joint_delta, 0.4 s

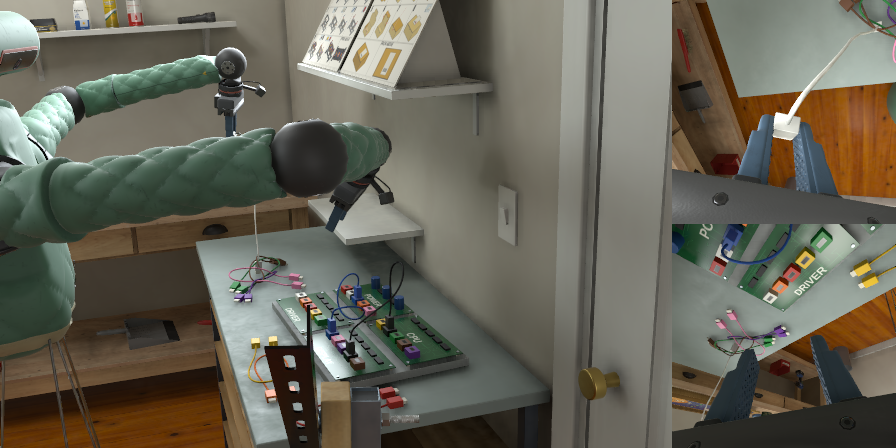R joints 101 32 -104 97 -52 64 93, 752 30 273, -26 47 -84, -66 -72 -20, 47. L joints 125 81 -112 106 -93 108 -5, 637 648 395, -4 23 -97, -46 -87 -19, 19. Torso joints 777. Base. Camera 261 -1561 745, 28 92 -28, 95 -31 -5

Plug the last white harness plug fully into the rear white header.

R502433511504429465445492 L500500500500500500500481
